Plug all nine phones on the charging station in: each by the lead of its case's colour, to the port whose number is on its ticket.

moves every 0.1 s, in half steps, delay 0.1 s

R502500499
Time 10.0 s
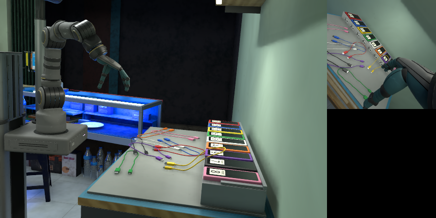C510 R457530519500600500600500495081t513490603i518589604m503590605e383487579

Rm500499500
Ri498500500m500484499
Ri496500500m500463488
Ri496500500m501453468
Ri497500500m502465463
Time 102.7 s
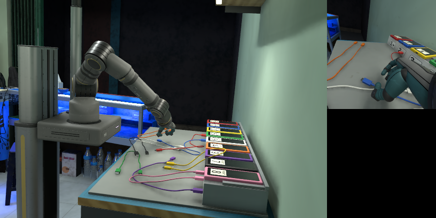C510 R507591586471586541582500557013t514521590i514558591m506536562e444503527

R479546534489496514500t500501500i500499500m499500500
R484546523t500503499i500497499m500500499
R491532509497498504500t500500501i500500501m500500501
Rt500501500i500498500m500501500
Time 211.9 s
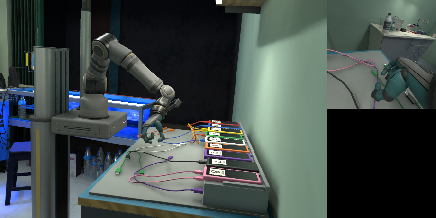C510 R494577512525586456410503456014t514521590i514558592m505537562e443492560

R416518598500576504500
R424538587502570504500
R437556572502558504500
R452566554502540504500
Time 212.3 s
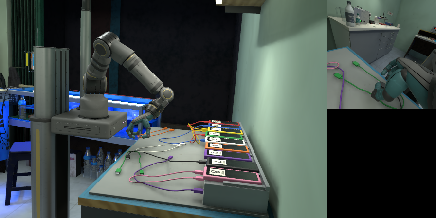C510 R479581528502586449400501498014t514521590i514558592m505537562e444493560

R467562538
R482540522
hold
hold
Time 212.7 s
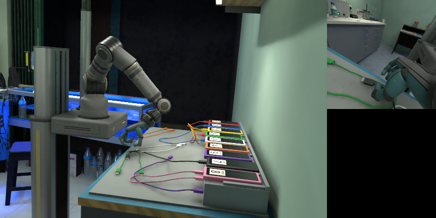C510 R473590535495586450401500511014t514521590i514558592m505537562e447497558

hold
R498510487501492502500e496510491
R497520475502482504500
R493530468501474506500
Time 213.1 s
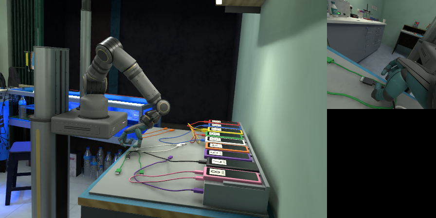C510 R473592533496587450400499507014t514521590i514558592m505537562e446498557

R494534469501472506500
R497536479500478504500
R498530487
R498520496
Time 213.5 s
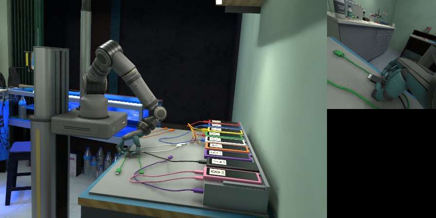C510 R472598529500587450400496493014t514521590i514558592m505537562e447501555

R499508498500500500500
hold
R499502498
hold
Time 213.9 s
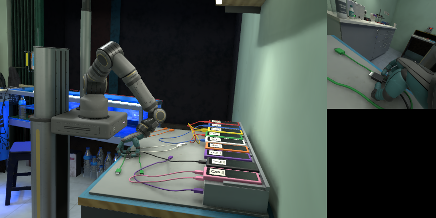C510 R472599529500587450400496493014t515521590i514558592m505537562e448501555

Rt499500501
hold
hold
Rt499500501
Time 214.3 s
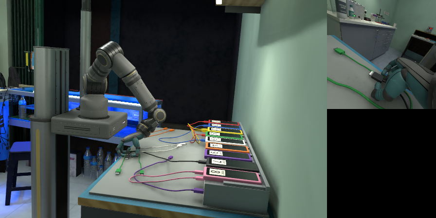C510 R472599529500587450400496493014t515521590i514558592m505537562e447501555

Rt500505500i501495500
hold
Ri501495500
Ri500495500
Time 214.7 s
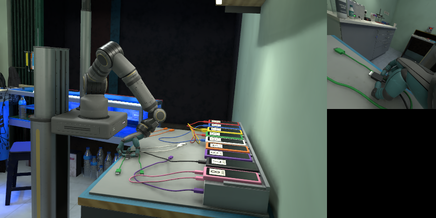C510 R472599529500587450400496493009t515524590i515553592m505537562e448501555

Ri500495500
Rt499498500i500495500
Rt499500500i500498499
Rt500504499i501496498
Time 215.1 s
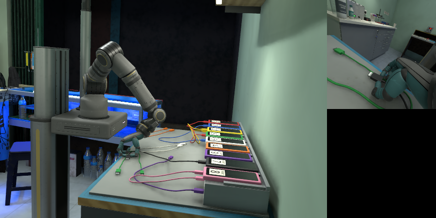C510 R472599529500587450400496493008t515523590i515551592m505537562e447501555

Rt500507498i501494497m500500497
Rt500508497i502492496
hold
R502502499t500507498i501492496m500500497
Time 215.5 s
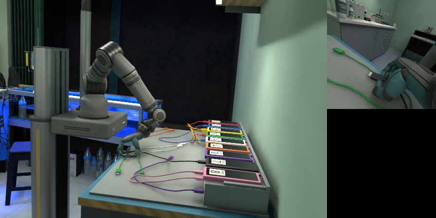C510 R472599529500587450400496493005t515526589i516550592m505537559e448501555

R502490499t500506499i501493497
R504472500t500506498i501492496m500500497
R513448494500494500500i501493497
R523428487500482500500t500504499i500495498m500500498
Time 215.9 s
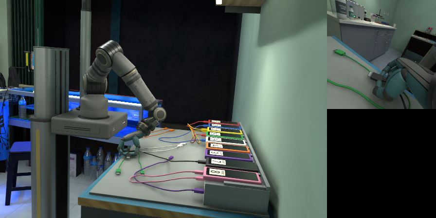C510 R473595528501587450400496492005t515526590i515550592m505537556e446499556

R538422473500466500500t500503499m500500498
R555426458500450500500e474458525
R574444445499438498500e478474515
R587466436501432497500
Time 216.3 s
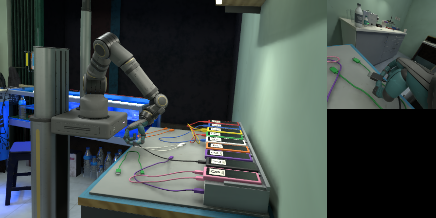C510 R482583522514587452406496466005t515526590i515550592m505537554e442491561

R595486430501428497500t500504498
R599496429501428497500t500505498i501494497
R599500429499428498500t500506498i501493497m500501499
R599504429499428498500t501507497i502492496
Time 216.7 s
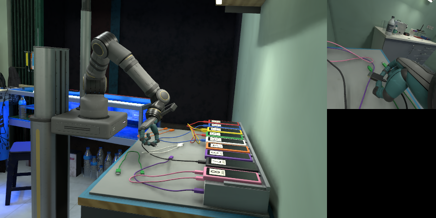C510 R499581510533587464429498430005t514526590i515550592m505537554e442492559

R595516430501428497500t501508497
R589536436501428497500e496548460
R581554446501434497500
R576560459501446497500
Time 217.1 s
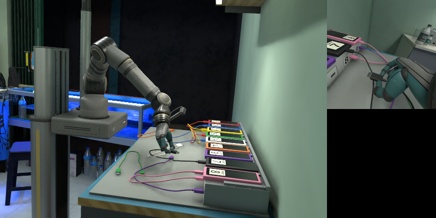C510 R516586499545587481464499407005t514526590i516550592m505538553e442500553

R571552473501462497500
R565540483i501491495
R549524490
R529512495
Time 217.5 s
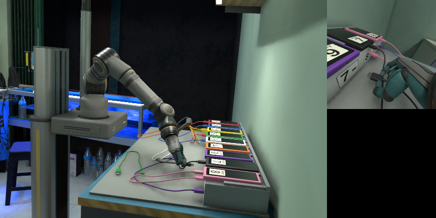C510 R527593496549587490480499402005t514526590i516549592m505538553e447510550

R511504499500500500500t501507498i500492496
Rt501505498i500494497
Rt501504499i500495498
Rm500499501
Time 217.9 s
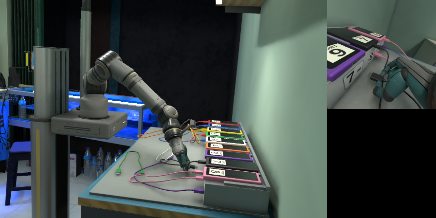C510 R529594496549587490480499402005t515526590i515550592m505538553e448511550

R505500497498500496500
R518502496498502490500
R528504493498502486500
R531504494498502486500
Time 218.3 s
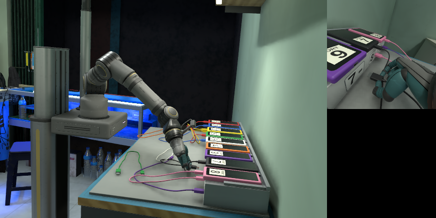C510 R531594495552584488479499402005t515525591i515550592m505537554e449512550

R526502494
R519500498
R513498498499500498500
R511498499
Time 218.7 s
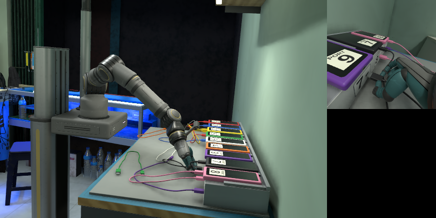C510 R535594494556582488479499402005t515525591i515550592m505537554e451515550

hold
R506500499
Rt500505498i501494497
Rt500506498i501493497
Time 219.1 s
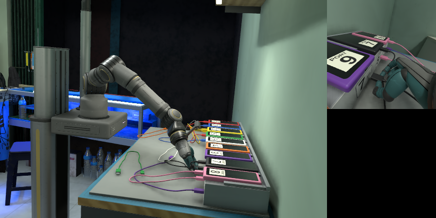C510 R536594494556582487479499402005t514526590i515549592m505537554e452515550

Rt501507497i501493496m500501499
Ri502492496
Rt502513494i503487492m500500501
Rt503520489i504481486m500500501
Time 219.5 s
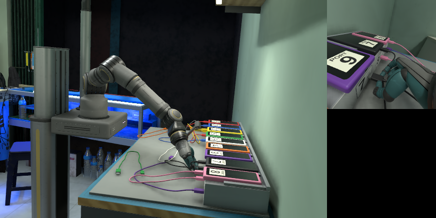C510 R536594494556582487479499402005t514526590i515549592m505538553e452515550

R505500502500504500500t504523487i505479484
R507500501502508499500m500500499
R510500502504512498500
R512498501505514497500
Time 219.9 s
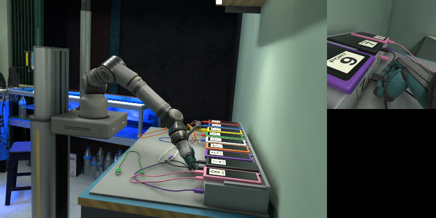C510 R536594494556582486475500403005t513526590i515550592m505538553e453516550

R513498500508516498500i505478483
R517498499508516498500
R516498497508512498500
hold
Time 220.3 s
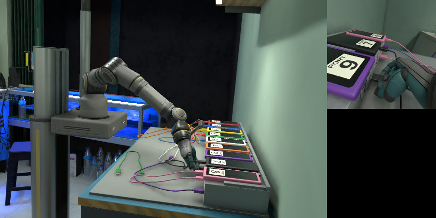C510 R537594494555582484466505406004t511527590i515550593m505538553e455517551

hold
hold
R506500499t505517491i504482488
R502500499t502506498i501493497
R496500502500492504500t500499500i500501500
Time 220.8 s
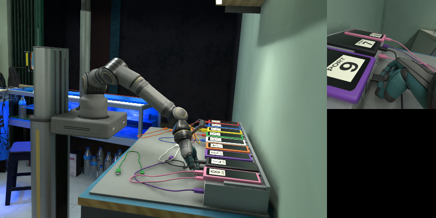C510 R537594494556582485466506406004t510527590i515550593m505538553e454517551

R490500502497484508500t500499500
R482502504495472513500t500498500i500502500e476486491
R478502504492468517500t500497500i500502500e472484491
R481500502495474513500t500495500i499506499m500500501
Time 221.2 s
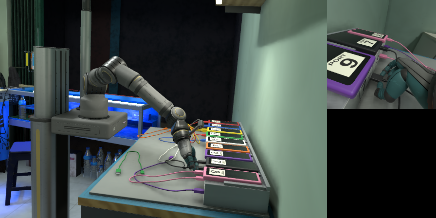C510 R535594495553584489476503403007t510525590i515552593m505538553e451515550

Rt502497500i500505499m500499505
Rt503500500i500503499m500499506
Ri500500499m500499506
Rm500500504
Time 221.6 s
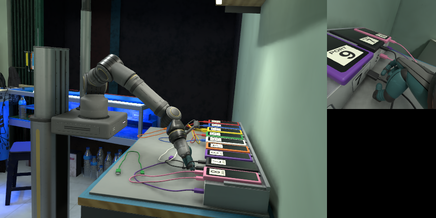C510 R533594495549587492485500401012t512522590i515557592m505536558e450514549

Rt502502501i500497500m500500503
R499500503t501504500i500495500
R499500503500502500500t501504500
R499500503i501495500
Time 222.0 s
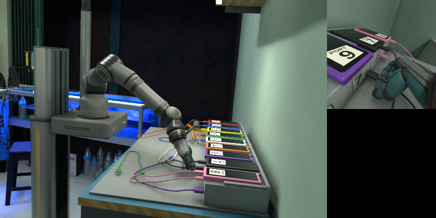C510 R533595495550586492484500401007t514525590i515553592m505536562e450514549

Ri501495500
R501500502t500502500i500495500
Rt500502500i500495500
R503500501t500502500i500495500
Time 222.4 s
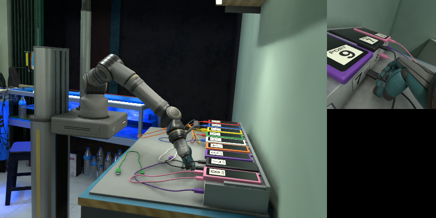C510 R533595495549587492484500401002t514528590i515548592m505536562e450514549

Rt500503500i501495499
R506500499t500504500i501495499
R508500498502502499500t500502499i500498499
R511498499504506500500t501507497i501493496m500500498
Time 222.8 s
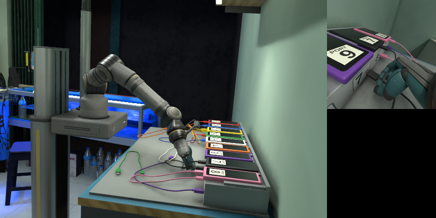C510 R533595495549587492483500401000t514529591i516544592m505536562e450514549

R513498500506510499500t502511494i502489493m500500497
R518498500506512499500t502512494i502488493
R520498499508512498500m500500497
R520500499508512498500i502489493
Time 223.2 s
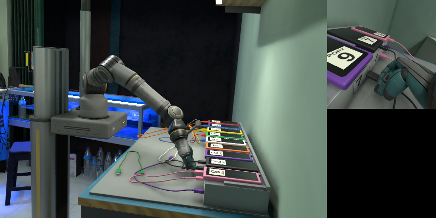C510 R534594495549587492477503403000t514531590i516543591m506536559e452516550

R519498502508512498500m500500497
R521500503508512498500
R523500502508512498500
Rm500500498
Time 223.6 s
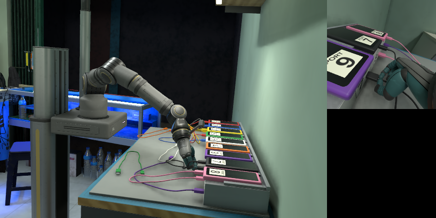C510 R535594495549587492469508405000t514531590i516543591m506536556e453518550

R523500502
hold
Rm500501498
hold
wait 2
